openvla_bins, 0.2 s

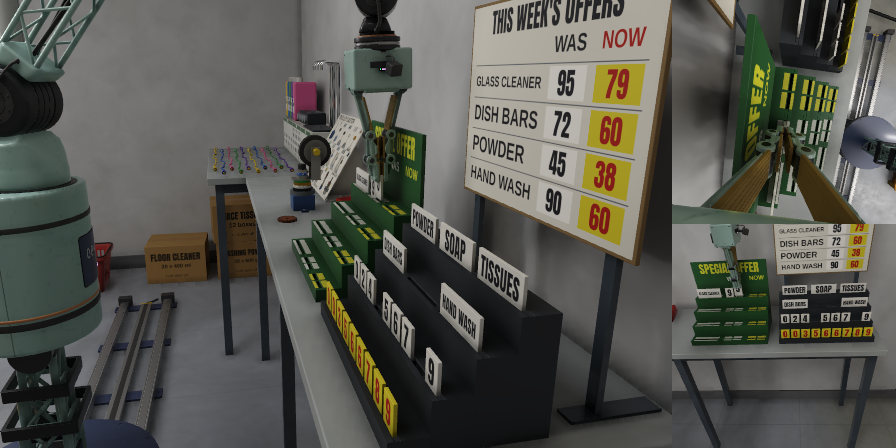R 90 -111 1129, 4 96 27, -98 9 -20, 4. Camera 1245, 0 -96 -26

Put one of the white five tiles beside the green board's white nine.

128 131 128 128 128 128 0
